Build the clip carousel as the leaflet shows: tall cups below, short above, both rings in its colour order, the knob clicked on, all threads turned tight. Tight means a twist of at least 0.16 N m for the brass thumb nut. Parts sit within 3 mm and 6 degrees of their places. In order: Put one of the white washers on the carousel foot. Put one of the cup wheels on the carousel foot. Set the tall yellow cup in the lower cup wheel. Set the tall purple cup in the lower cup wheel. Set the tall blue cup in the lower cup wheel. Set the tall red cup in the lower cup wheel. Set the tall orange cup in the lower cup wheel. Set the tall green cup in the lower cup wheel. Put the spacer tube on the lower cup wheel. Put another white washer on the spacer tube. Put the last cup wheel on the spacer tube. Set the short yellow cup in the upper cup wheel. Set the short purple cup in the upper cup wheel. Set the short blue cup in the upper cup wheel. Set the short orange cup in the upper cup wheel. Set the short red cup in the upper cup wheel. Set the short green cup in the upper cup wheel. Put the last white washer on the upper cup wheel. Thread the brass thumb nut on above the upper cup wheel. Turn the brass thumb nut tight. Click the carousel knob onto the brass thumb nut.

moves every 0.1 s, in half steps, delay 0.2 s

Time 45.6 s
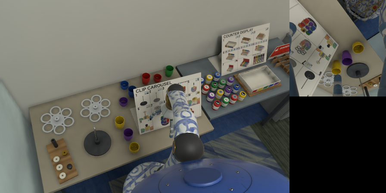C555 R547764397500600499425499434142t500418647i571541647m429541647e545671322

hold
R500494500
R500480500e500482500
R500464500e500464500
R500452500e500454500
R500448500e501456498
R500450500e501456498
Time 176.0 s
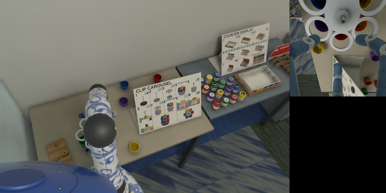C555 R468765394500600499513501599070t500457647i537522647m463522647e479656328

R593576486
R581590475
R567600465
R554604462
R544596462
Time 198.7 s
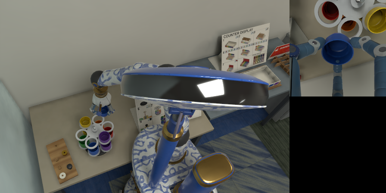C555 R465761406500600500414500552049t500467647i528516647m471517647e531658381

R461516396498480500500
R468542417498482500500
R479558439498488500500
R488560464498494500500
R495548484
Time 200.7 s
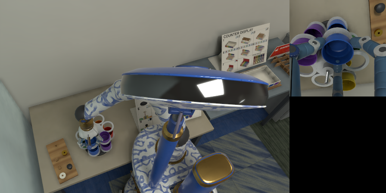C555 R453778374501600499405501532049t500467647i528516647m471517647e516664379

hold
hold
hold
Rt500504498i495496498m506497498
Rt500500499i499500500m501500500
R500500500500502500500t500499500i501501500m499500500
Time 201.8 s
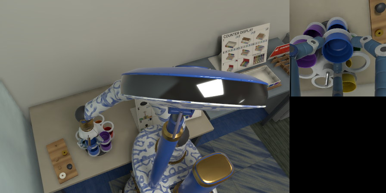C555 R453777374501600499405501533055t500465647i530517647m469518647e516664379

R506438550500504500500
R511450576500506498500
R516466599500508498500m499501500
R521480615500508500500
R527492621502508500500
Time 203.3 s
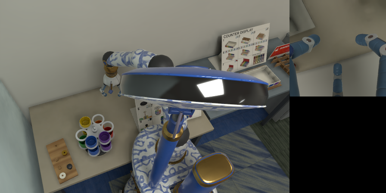C555 R476769447500600498413501549070t500457647i537521647m463522647e527665398

R578538589502508500500
R584542580502510500500
R587544574502510500500
R593546568502508500500
R597548562500508500500
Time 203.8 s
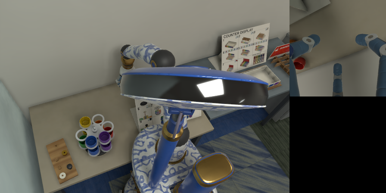C555 R496780470500600499418501557070t500457647i537521647m463522647e531670412

R600552552500508500500
R602554544502508500500
R604554533502510500500
R603556527502510500500
R595556518502508500500
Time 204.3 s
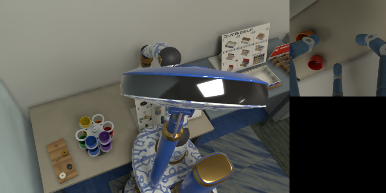C555 R522793484500600499422501563070t500457647i537521647m463522647e539678424

R581550510502506500500
R558540503
R536530500
R518516499
R506506500500502500500
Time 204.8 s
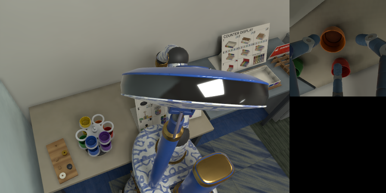C555 R543806488499600499426500567070t500457647i537521647m463522647e549684432

R500500500
hold
R500500500t500503500i497498500m503499500
R500514498t500505500i495497500m504498500
R502530498500498498500t500505500m504497500
R502534498t500505500i495497500m504497500
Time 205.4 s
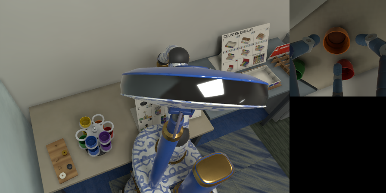C555 R544808488499600499426500568069t500458647i537521647m463521647e550685433

R500528498500498500500t500505500i495497500m504497500
R500516498t500505500i495497500m505498500
Rt500505500i495497500m505498500
R500502500500502500500t500501499i497499499m502499499
R500498500t500504499i493496498m506496498
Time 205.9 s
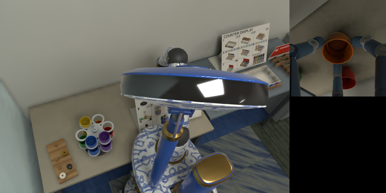C555 R545815487500600499425500567053t500466647i530517647m469518647e550689436

R496488500t500507498i489494496m510494497
R488476499t500509498i488493496m512493497
R468466495500498500500
R446456492500494500500
R423446487500488500500
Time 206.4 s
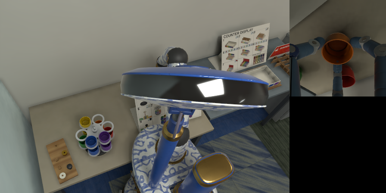C555 R544812487500600499426500567050t500467646i528516647m470517646e550688435

R409438484500484500500
R401434480500484500500
R401434476500484500500
R403432470500482500500
R404432464498480500500
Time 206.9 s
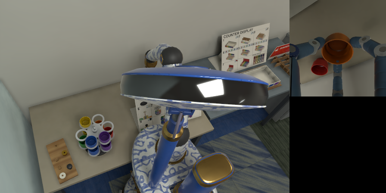C555 R524798484500600500419500559050t500467647i528516647m470517647e541680426

R408432456498476500500
R414432448498476500500
R419438434500474500500
R424444421500474502500
R432454409498474502500
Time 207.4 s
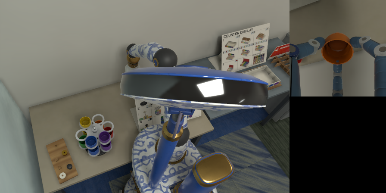C555 R499780473500600500410500543050t500467647i528516647m470517647e533672415

R440462403498474500500
R441472399498476500500
R443482394498476500500
R445490392498478500500
R443496390498480500500
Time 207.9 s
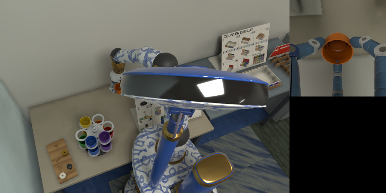C555 R481769449500600500402500520050t500467647i528516647m470517647e531664400

R441502393498482500500
R441506397498484500500
R444508408500484500500
R450512420500486500500i488495496m510493496
R461514442498492500500
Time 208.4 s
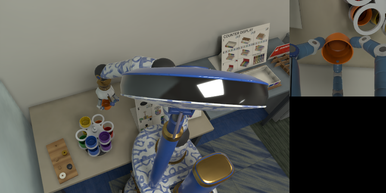C555 R466768421500600500400500503050t500467647i528516647m470517647e528662391

R474514461498496500500
R487508483
R496502494
hold
hold
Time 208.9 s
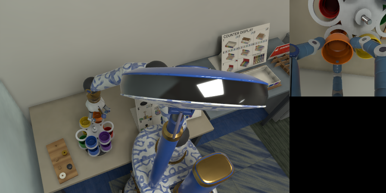C555 R457771407501600500400501495050t500467647i528516646m470516646e522663389

R500508502
R500514502500500498500
R500516500i490494497
R500512500
R500512500
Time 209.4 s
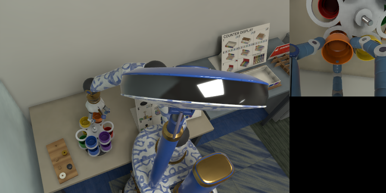C555 R457773407502600500400502495050t500467647i528516646m470516646e521664390

R500514500
R500516500
R502516500
R500514500
R500510500
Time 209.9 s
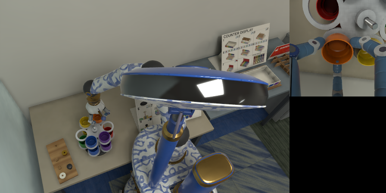C555 R457777407502600500400502496050t500467647i528516646m470516646e519665391

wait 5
R502500500
hold
hold
hold
Rt500505499i495497499m506497499
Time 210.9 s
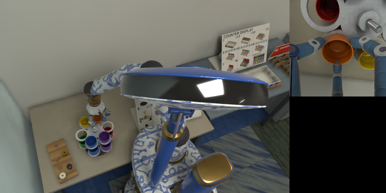C555 R457779407502600500400502496050t500467647i528516646m470516646e519666392

Rt500501500i499500500m501500500
R500500498500502500500t500499500i501500500m499500500
R500498498t500498500i501501500m498500500
R500484500t500498500i502501500m498501500
R502472504t500497500m498501500
R509466518500502500500t500492500i507504500m494504500
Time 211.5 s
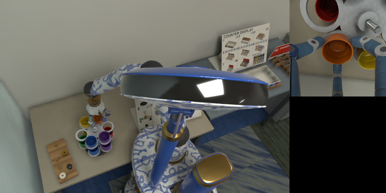C555 R457778407502600500400502496055t500465647i530517647m468517647e519666392

R516466535500504500500m495503500
R527466559500508500500m497503500
R540466580500510500500
R552470596500512500500
R559476603500514500500i501501500
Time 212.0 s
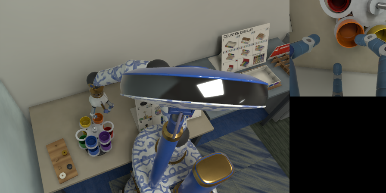C555 R462770416501600500400501500069t500457647i536521647m463521647e524663391

R563486607502516500500
R569496603502514498500
R573504601500514498500
R575512601500516500500
R576522597502516500500
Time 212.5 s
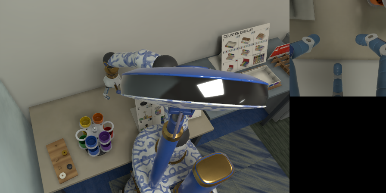C555 R478766443501600499401501513070t500457647i537521647m463521647e531663397

R578528593502516500500
R580534591502516500500
R580540587502514500500
R582544582502514500500
R582548580502516500500
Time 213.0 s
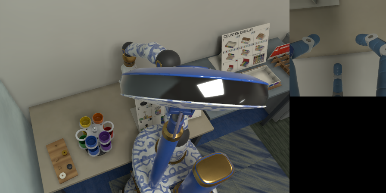C555 R498773468501600499404501527070t500457647i537522647m463521647e535667408

R582552578502516500500
R581556574502516500500
R581560574502516500500
R579560573502514500500
R579562573502514500500
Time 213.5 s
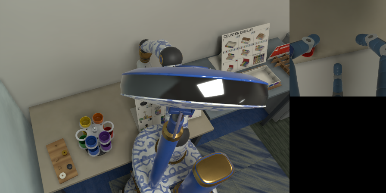C555 R520786489500600499409501540070t500457647i537522647m463521647e540677424

R577562573502516500500
R569558567502514502500
R559550557502512502500
R542540540502510500500
R525530527
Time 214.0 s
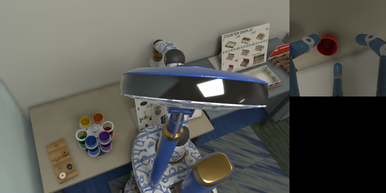C555 R540802508499600499415500552070t500457647i537522647m463521647e548694439

R511518516
hold
hold
hold
hold
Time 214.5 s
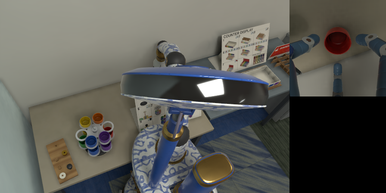C555 R545808513499600499416500555070t500457647i537522647m463521647e551703444

R500516498t500503500i497498500m502498500
R500532498t500505500i495497500m504497500
R500536498t500505500
R500526500500498500500t500506500i495497500m505498500
R500516500t500506500i495497500m505498500
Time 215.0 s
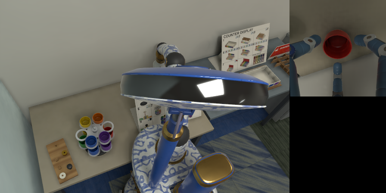C555 R545812512499600499416500555063t500460647i534520647m465520647e551705444

R500506500500502500500t500506500i495497500m505498500
Rt500506500i495497500m504497500
R500498498t500502499i498499499m501499499
R496488496t500505498i494496498m506496498
R488476491t500508497i490494496m510494496
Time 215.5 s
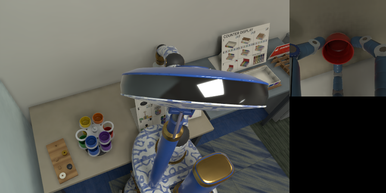C555 R545815512499600499416500555052t500467647i529517647m470518647e551707445

R471464475t500510497i488493496m512493496
R452458462500498500500
R434448449
R421442437500496500500e456432452
R415438432i489493496e454432446
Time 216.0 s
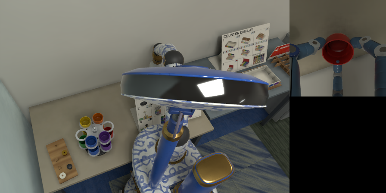C555 R537807506500600500416500554050t500468646i528517646m471517646e548699442

R411436430498496500500
R413436430498494500500
R413436428498494500500
R415436426498494500500
R417438426498494500500
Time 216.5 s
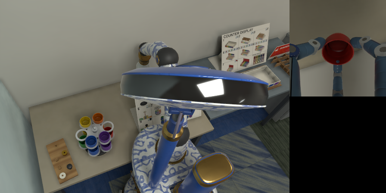C555 R515791489500600500414500551050t500468646i528517646m471517646e537682427

R421438423498494500500
R422438419498494500500
R424440413498492500500
R430442407498492500500
R438446401498492500500
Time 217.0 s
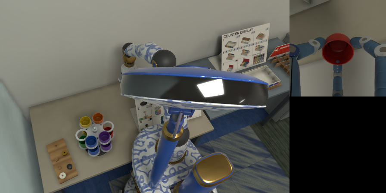C555 R494775468500600500411500546049t500468646i528517646m471517646e531670411

R443452396498492500500
R453462388498492500500
R461472382498492500500
R466482377498492500500
R470492375498492500500
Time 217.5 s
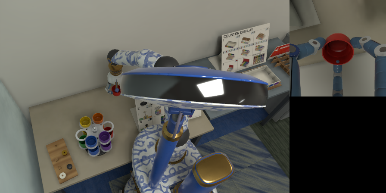C555 R479762441500600500408500540049t500468646i528517646m471517646e532661394

R476504375498492500500
R480514377498492500500
R483526391498494500500m512495497
R484534409498496500500
R489538440
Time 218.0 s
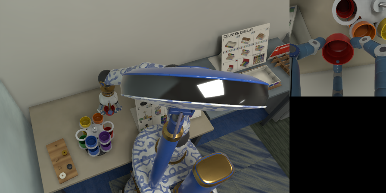C555 R473763408500600501406500533049t500468646i528517646m471517646e536657380

R495536468498498500500
R497522488
R500508496
hold
hold
